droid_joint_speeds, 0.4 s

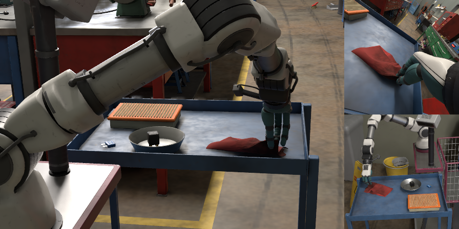R joints -8 57 55 95 -51 21 -4, 714 423 43, 0 0 -100, 12 99 0, 0, tips 15 38 126, 24 50 126, 5 54 126, -13 47 122. Camera 727 -925 576, -18 93 -32, 98 18 -3

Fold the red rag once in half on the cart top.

[0.00, -0.01, -0.11, 0.07, -0.03, -0.13, 0.07, 1.00, 0.000, 0.000, 0.000, 0.000, 0.000, 0.000, 0.000, 0.000, 0.000, 0.000, 0.000, 0.000]
